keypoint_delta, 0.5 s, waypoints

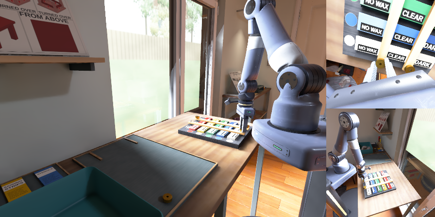R 410 331 860, 0 100 0, 9 0 100, 25. Base. Camera 395, 0 24 97, 100 1 0

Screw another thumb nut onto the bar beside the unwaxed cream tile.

R499501500471501533528501465 B500500500
